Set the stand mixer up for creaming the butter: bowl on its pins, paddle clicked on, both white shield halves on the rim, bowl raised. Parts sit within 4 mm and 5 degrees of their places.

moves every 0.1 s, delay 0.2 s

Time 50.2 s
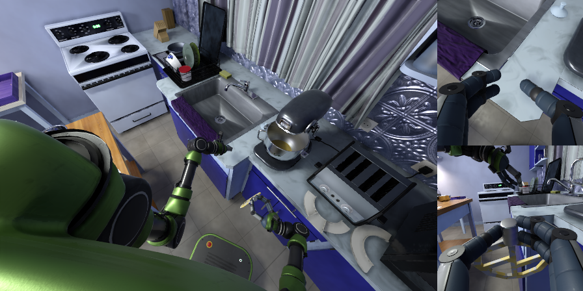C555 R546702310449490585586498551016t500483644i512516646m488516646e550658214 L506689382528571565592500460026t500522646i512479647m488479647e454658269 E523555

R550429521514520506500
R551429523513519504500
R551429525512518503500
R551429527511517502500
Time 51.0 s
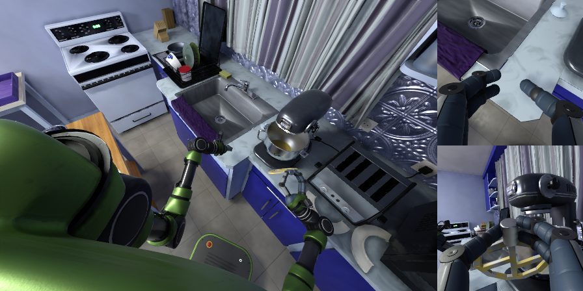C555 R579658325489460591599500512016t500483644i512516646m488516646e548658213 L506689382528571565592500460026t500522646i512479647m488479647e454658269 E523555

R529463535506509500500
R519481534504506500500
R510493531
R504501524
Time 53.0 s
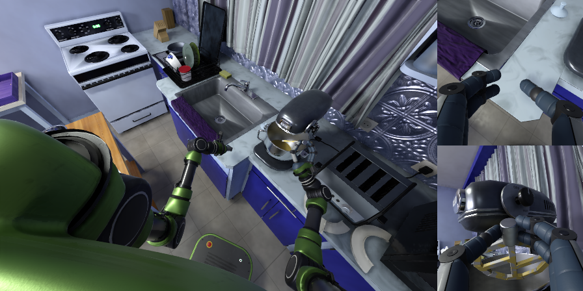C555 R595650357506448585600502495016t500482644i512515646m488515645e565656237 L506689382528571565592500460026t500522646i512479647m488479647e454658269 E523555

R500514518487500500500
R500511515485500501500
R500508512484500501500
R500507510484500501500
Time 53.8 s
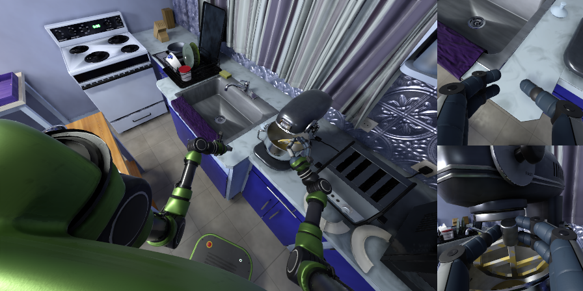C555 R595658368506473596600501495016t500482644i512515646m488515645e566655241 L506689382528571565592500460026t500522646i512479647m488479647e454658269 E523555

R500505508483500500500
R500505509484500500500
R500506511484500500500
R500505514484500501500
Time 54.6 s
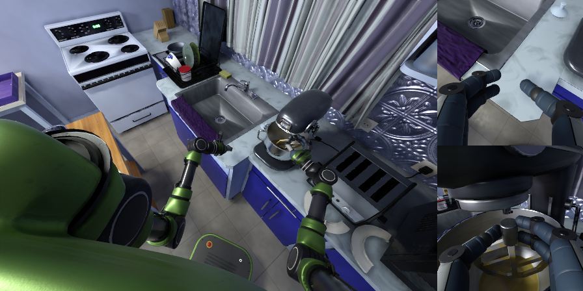C555 R596663375506508600600500494016t500482644i512515646m488515645e567655242 L506689382528571565592500460026t500522646i512479647m488479647e454658269 E523555

hold
hold
hold
hold
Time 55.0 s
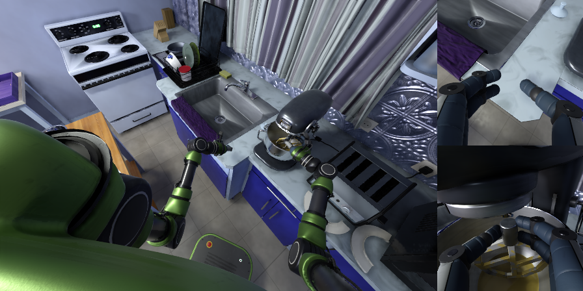C555 R596664378506515599600499494016t500482644i512515646m488515645e568654246 L506689382528571565592500460026t500522646i512479647m488479647e454658269 E523555

R499498499
R498497499500499500500
R498495499
R498493499
R499492499
R499491499
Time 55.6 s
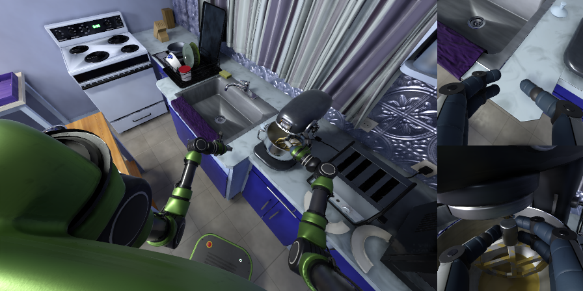C555 R595663379505515599600499495016t500482644i512515646m488515645e569653246 L506689382528571565592500460026t500522646i512479647m488479647e454658269 E523555

R499491499501499500500
Rt500530485m500471484
hold
R499498498500500500500
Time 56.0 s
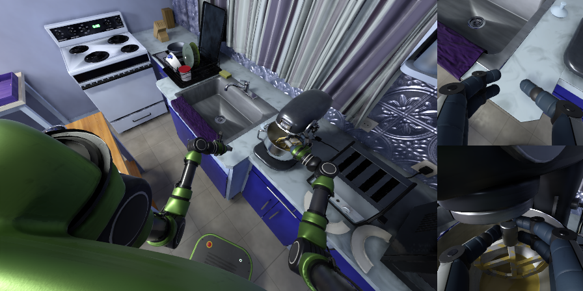C555 R595662378505515599600500495016t500482644i512515646m488515645e568653246 L506689381528571565592500460026t500522646i512479647m488479647e453658268 E523555

hold
hold
hold
R499500498501500500500
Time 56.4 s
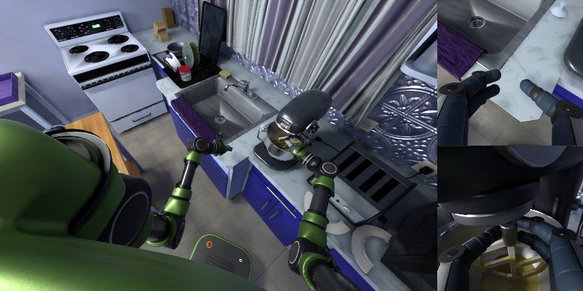C555 R595662378504515599600500496016t500482644i512515646m488515645e568653246 L506689381528571565592500460026t500522646i512479647m488479647e453658268 E523555

hold
hold
R499502498
R499503498
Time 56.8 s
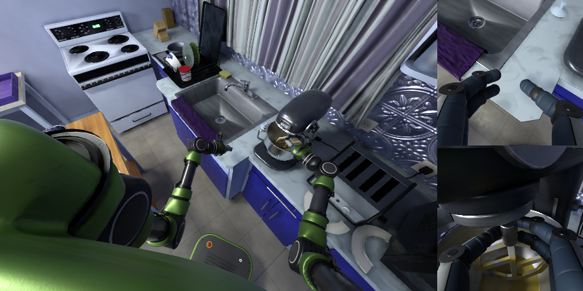C555 R595662379504514599600500496016t500482644i512515646m488515645e569653247 L506689381528571565592500460026t500522646i512479647m488479647e454658268 E523555

R499506498
R499508498
R499510498
R499511498
R499512498
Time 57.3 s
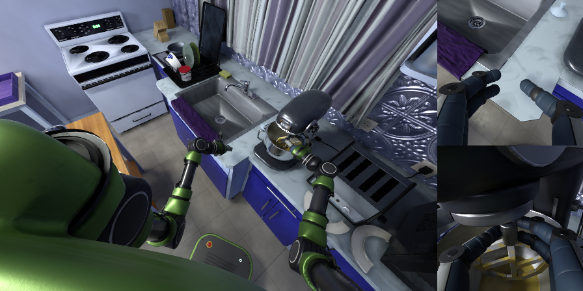C555 R596662379504514599600499496016t500482644i512515646m488515645e569653247 L506689382528571565592500460026t500522646i512479647m488479647e454658269 E523555

R499499498499500500500
Rt500534480i500474487m500474488
hold
hold
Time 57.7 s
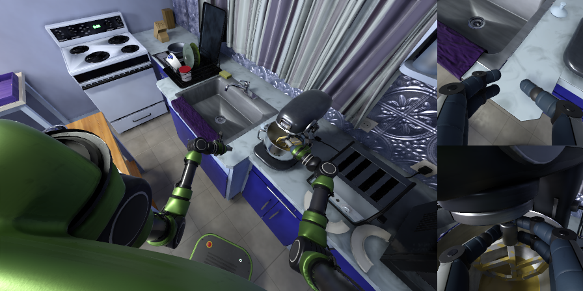C555 R596662380504513599600499496016t500482644i512515646m488515645e570653248 L506689382528571565592500460026t500522646i512479647m488479647e454658270 E523555

R500500498
hold
E492499
E470497
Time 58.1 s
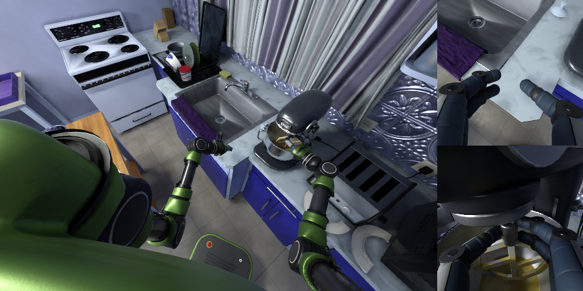C555 R595662379505514599600499496016t500482644i512515646m488515645e569653247 L506689382528571565592500460026t500522646i512479647m488479647e454658269 E523555

E437494
E403491
E376489
E362488
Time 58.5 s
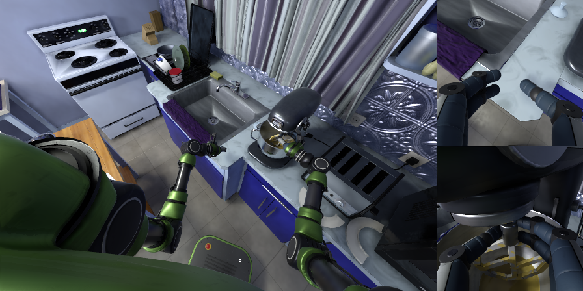C555 R581662387495514599600499505016t500482644i512515646m488515645e567653253 L492689382522571567595500469026t500522646i512479647m488479647e451659264 E518554

E364488
E382490
E413492
hold
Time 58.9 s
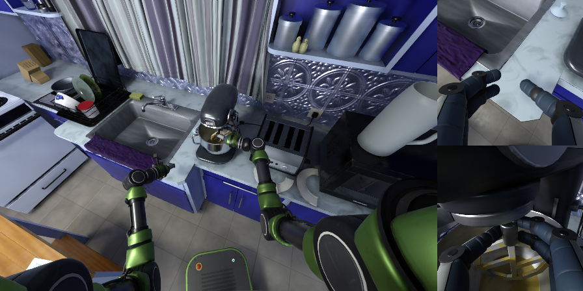C552 R491663407446514583584499555016t500482644i512515646m488515645e546654284 L416690357485571569598500522026t500522646i512479647m488479647e440659235 E487552

R501500499
hold
hold
Rt500533481m500473487
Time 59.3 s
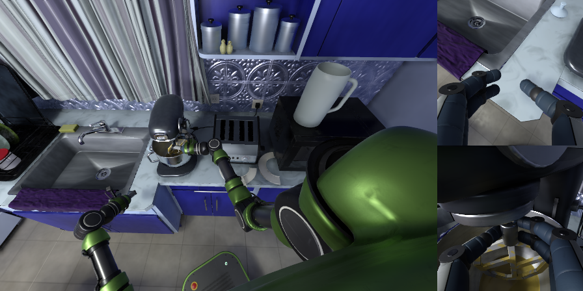C550 R440664397424514563564499577016t500482644i512515646m488515645e529655296 L383691327465571562587500549026t500522646i512479647m488479647e441660217 E470550

hold
hold
R501499499
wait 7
Rt500527486i500478490m500478490
Rt500511496i500491497m500491497
R502500498t500499500i500501500m500501500
Rt500498500i500502500m500502500
Rt500498500i500503500m500503500
R501500498499500500500t500497500i500503500m500504500
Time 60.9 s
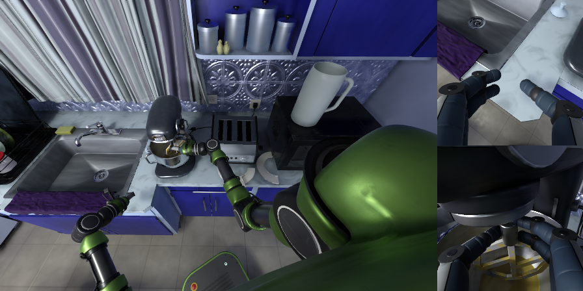C550 R438664396424514563563499577018t500481644i512516646m488516646e528655296 L382691326465571561587500550026t500522646i512479647m488479647e442660217 E470550

Rt500488500i500513500m500513500
Rt500480501i500520500m500525500
Rt500475501i500526500m500528500
Rt500474500i500527500m500526500
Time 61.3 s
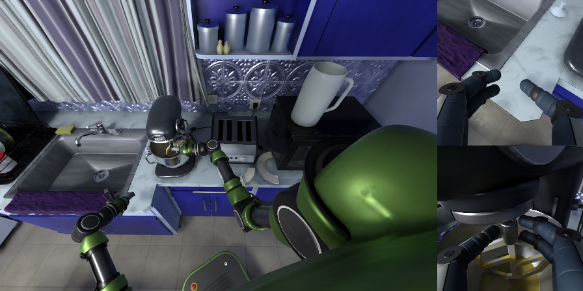C550 R438664396423515563563500577029t500476645i512522647m488522646e528655295 L382691326465571561587500550026t500522646i512479647m488479647e442660217 E470550

Rt500483500
hold
Rm500503500
hold
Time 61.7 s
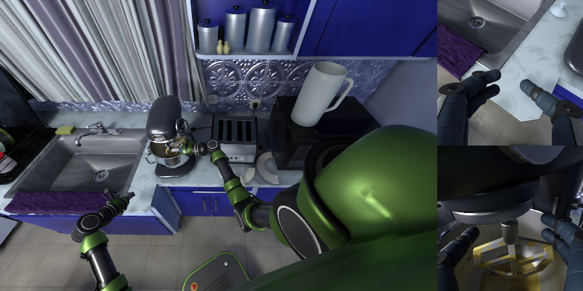C550 R438664396423515563563500577089t500446646i512552647m488552646e528655295 L382691326465571561587500550026t500522646i512479647m488479647e442660217 E470550

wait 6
R501499498
R503499497
R505498496
R509498493
R513497489
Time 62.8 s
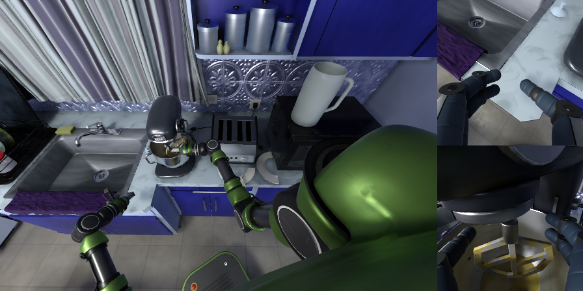C550 R439664395423515563563500577094t500444646i512555647m488555646e528655295 L382691326465571561587500550026t500522646i512479647m488479647e442660217 E470550

R517497485
R521495482
R525493479
R527490477
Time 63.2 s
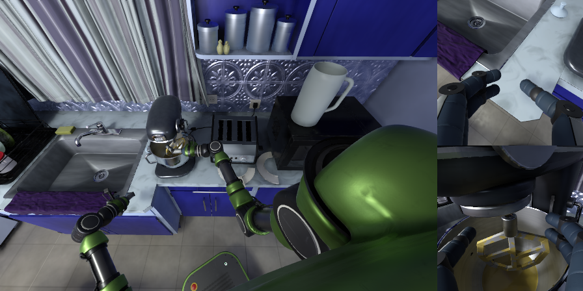C550 R442663392423515563563500577094t500444646i512555647m488555646e530656292 L382691326465571561587500550026t500522646i512479647m488479647e442660216 E470550

R532485473
R537480469501500499500
R540481466502499497500
R541487465504498493500
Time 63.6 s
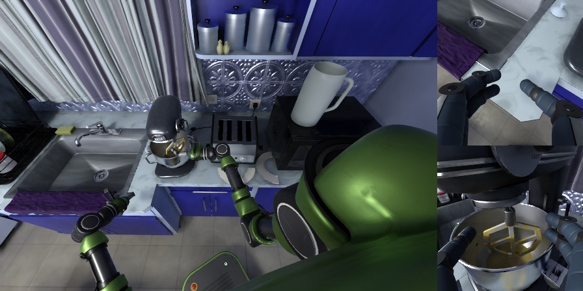C550 R451660385424515563563500577094t500444646i512555647m488555646e534658284 L382691326465571561587500550026t500522646i512479647m488479647e441660217 E470550

R538502468507495486500
R534517471510493479500
R530531476513491473500
R527539479514490470500
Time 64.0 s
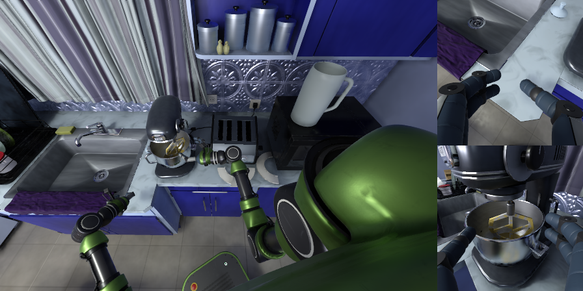C550 R463657375423519561561491579094t500444646i512555647m488555646e539660274 L382691326465571561587500550026t500522646i512479647m488479647e441660217 E470550

R525541481514488469500
R524539483514488469500
R524536484513487469500
R524534485513486469500
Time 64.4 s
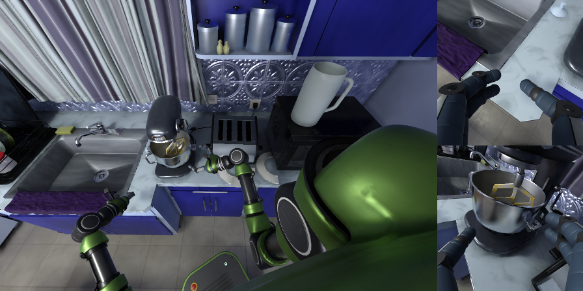C550 R471669369425533557544462581094t500444646i512555647m488555646e540660269 L382691326465571561587500550026t500522646i512479647m488479647e441660217 E470550

R525531487513485469500
R526529488513484469500
R527526489514484468500
R527524489514483468500
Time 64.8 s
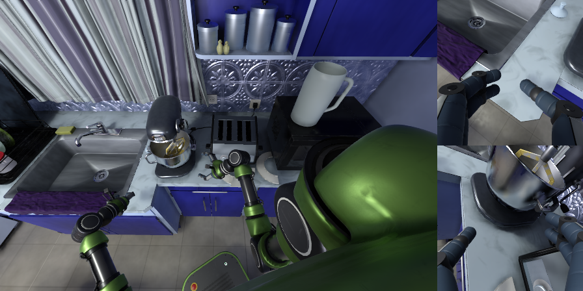C550 R479680364430549552516440578094t500444646i512555647m488555646e541660267 L382691326465571561587500550026t500522646i512479647m488479647e441660217 E470550

R528521490514482468500
R529519490514482468500
R530516491513481468500
R531514491513481467500
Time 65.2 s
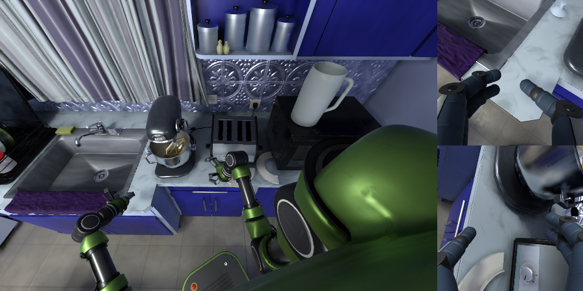C550 R487688361440564549480429568094t500444646i512555647m488555646e541660266 L382691326465571561587500550026t500522646i512479647m488479647e441660217 E470550

R532511492512481468500
R533509492511481468500
R534507492510481468500
R535506491509481468500
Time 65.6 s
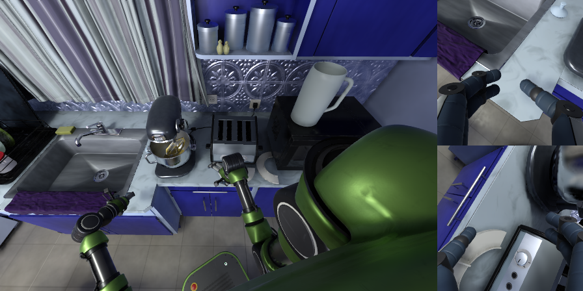C550 R497693359454575547444434550094t500444646i512555647m488555646e542660263 L382691326465571561587500550026t500522646i512479647m488479647e441660217 E470550

R537505491508481469500
R538504490507481469500
R539503490506482469500
R540503489506482469500
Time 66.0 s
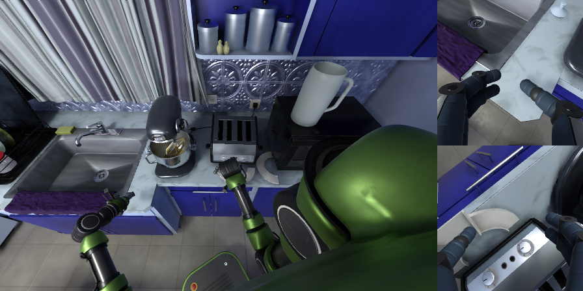C550 R508695356471583547416454529094t500444646i512555647m488555646e544660259 L382691326465571561587500550026t500522646i512479647m488479647e441660217 E470550

R538502490505484470500
R536502490504485473500
R528500493503488479500
R521500494502492484500
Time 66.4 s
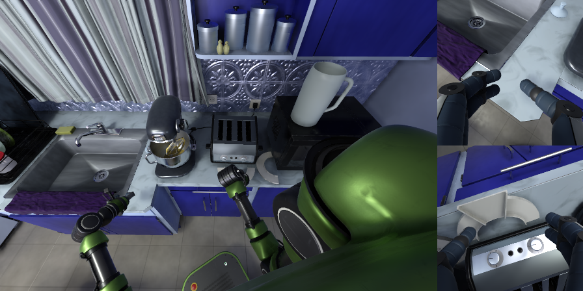C550 R521697354489587548402483510094t500444646i512555647m488555646e548659253 L382691326465571561587500550026t500522646i512479647m488479647e441660217 E470550

R512499497501495491500
R506500498
R503500499500499498500
hold
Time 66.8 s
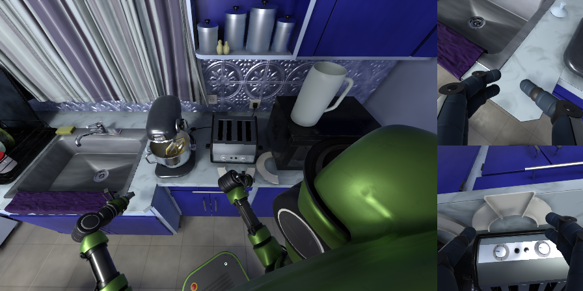C550 R527697352499587549400499500094t500444646i512555647m488555646e550658249 L382691326465571561587500550026t500522646i512479647m488479647e441660217 E470550

hold
hold
R500502500
R499506502
R498513505
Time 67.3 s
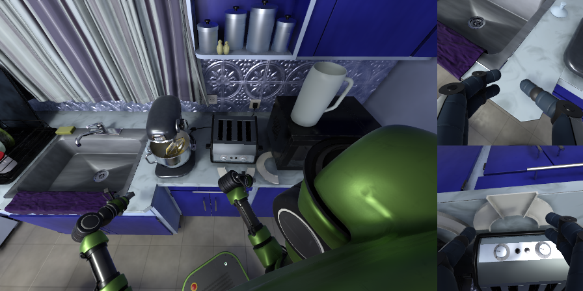C550 R528697352500587549400500500094t500444646i512555647m488555646e551658249 L382691326465571561587500550026t500522646i512479647m488479647e441660217 E470550

R497518508501501500500
R497522509
R498523508
R499523507
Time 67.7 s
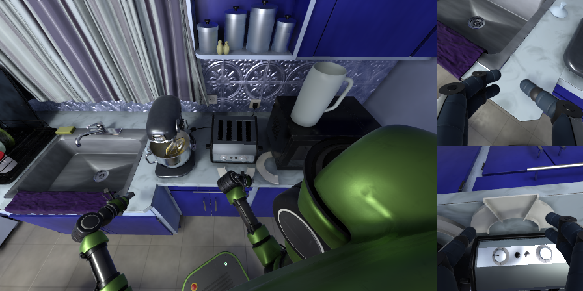C550 R527701354500587550400500500094t500444646i512555647m488555646e550658250 L382691326465571561587500550026t500522646i512479647m488479647e441660217 E470550

R500522506
R500521505
R500519505
R500515504
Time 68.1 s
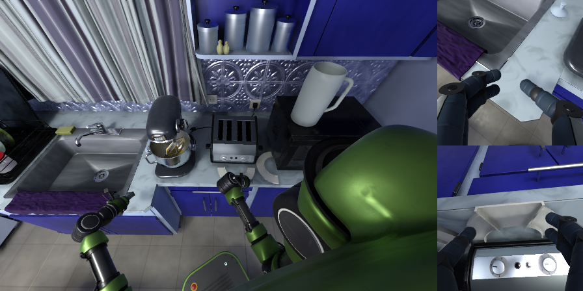C550 R527708357501587550400501501094t500444646i512555647m488555646e549658252 L382691326465571561587500550026t500522646i512479647m488479647e441660217 E470550

R501511503
R501507501
hold
hold
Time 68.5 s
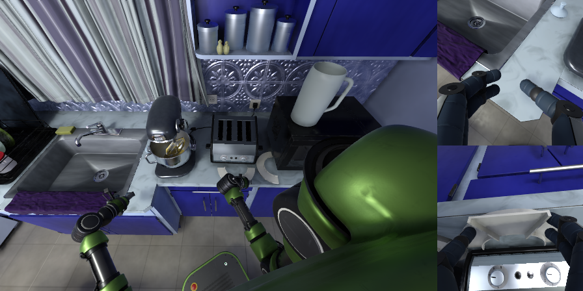C550 R526713358501587550400500501094t500444646i512555647m488555646e548659253 L382691326465571561587500550026t500522646i512479647m488479647e441660217 E470550

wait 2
Rt500504500i500495500m500494500
hold
Rt500504500i500495500m500494500
Rt500504500i500495500m500494500
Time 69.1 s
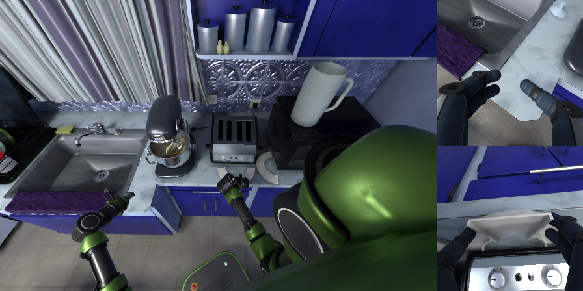C550 R527714358501587550400500501093t500444646i512554647m488554646e548659254 L382691326465571561587500550026t500522646i512479647m488479647e441660217 E470550

Rt500504500i500495500m500494500
Rt500504500i500495500m500494500
Rt500504500i500495500m500494500
Rt500504500i500495500m500495500
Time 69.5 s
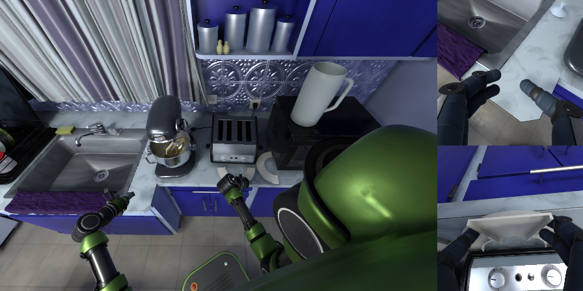C550 R527714358501587550400500501080t500450646i512548647m488547646e548659254 L382691326465571561587500550026t500522646i512479647m488479647e441660217 E470550

Rt500505500i500495500m500495500
Rt500505500i500495500m500495500
Rt500505500i500495500m500495500
Rt500499500i500500499m500495500
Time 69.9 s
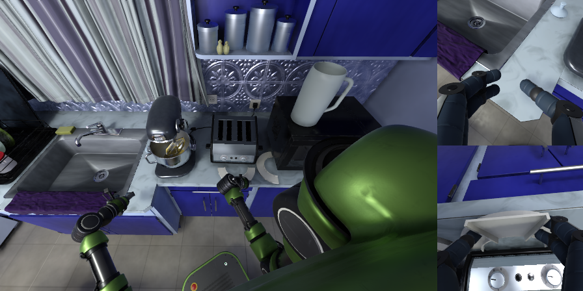C550 R527714358501587550400500501070t500455646i512543647m488540646e548659254 L382691326465571561587500550026t500522646i512479647m488479647e441660217 E470550

Ri500501500m500499500
Rt500509499i500494500m500495500
Rt500519497i500487499m500489498
Rt500525495i500482497m500484497
R500498499i500481497m500483497
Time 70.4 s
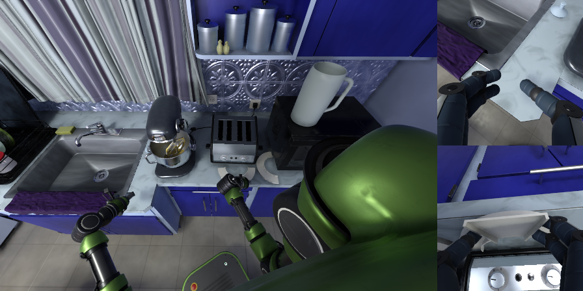C550 R527714358501587550400500501066t500456646i512542647m488537646e548659254 L382691326465571561587500550026t500522646i512479647m488479647e441660217 E470550

R500496499t500523496i500479497m500481497
R500492499
R501486499
R501480500
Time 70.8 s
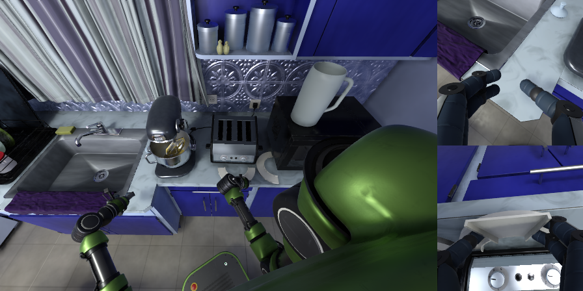C550 R526713358501587550400500501063t500459645i512541646m488536646e548659254 L382691326465571561587500550026t500522646i512479647m488479647e441660217 E470550

R501474500
R500474500
R500477499
R500484499
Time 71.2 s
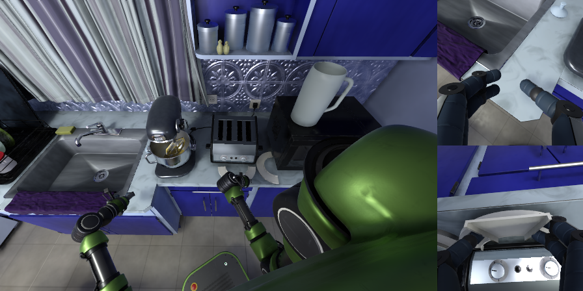C550 R527708358501587550400500501063t500459645i512541646m488536647e548659253 L382691326465571561587500550026t500522646i512479647m488479647e441660217 E470550

hold
hold
hold
hold
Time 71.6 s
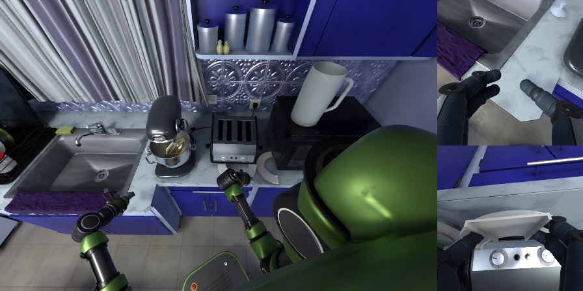C550 R527703358501587550400500501063t500459645i512541646m488536647e548659254 L382691326465571561587500550026t500522646i512479647m488479647e441660217 E470550

R499494495500497501500
R498488489500493501500
R495476481500486501500
R492466474500479501500
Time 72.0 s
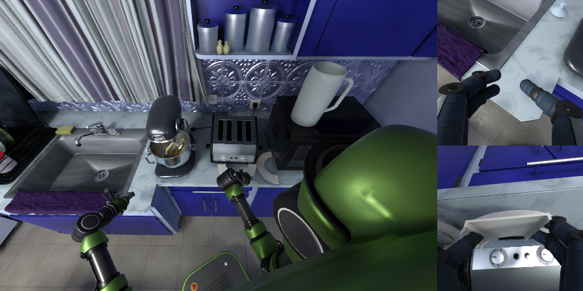C550 R526702358500587550400500499063t500459645i512541646m488536647e548659253 L382691326465571561587500550026t500522646i512479647m488479647e441660217 E470550

R488456474501471501500
R483451478501466501500
R477449490501463501500
R471450503502462501500
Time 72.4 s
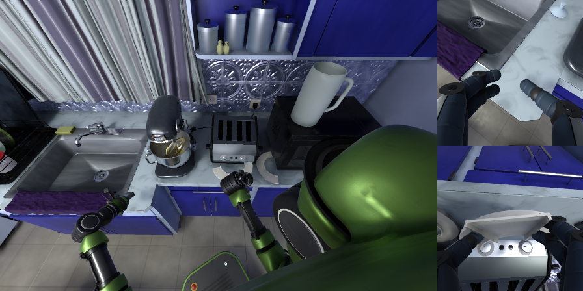C550 R523692351488587548403499477063t500459645i512541646m488536647e552657246 L382691326465571561587500550026t500522646i512479647m488479647e441660217 E470550

R466453518502462501500
R463457530502463501500
R461462539502465500500
R461467544501467500500
